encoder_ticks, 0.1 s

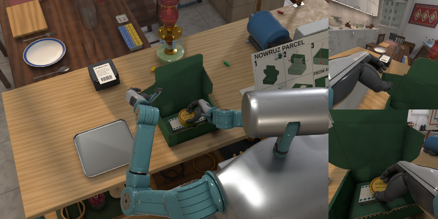R joints 52 17 -73 96 0 -69 123, 549 25 78, 34 58 -74, 86 -51 1, 40, tips 15 19 124, 21 75 125, 5 73 124. L joints 37 26 -21 113 16 -74 90, 604 189 236, 52 -59 -62, -75 -66 0, 39, tips 15 -20 124, 21 -74 125, 4 -74 125. Torso joints 346. Base. Camera -350 465 1367, 59 -22 -78, -39 -92 -4
2640,2238,1212,3139,2054,1258,3452,40,15,19,124,21,75,125,5,73,124,2474,2345,1812,3330,2225,1203,3068,39,15,-20,124,21,-74,125,4,-74,125,346,0,0,2048

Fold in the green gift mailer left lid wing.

2638,2237,1212,3133,2058,1261,3453,41,15,18,125,21,75,125,3,76,126,2478,2342,1810,3319,2225,1208,3065,39,15,-20,124,21,-74,125,4,-75,125,346,0,0,2048
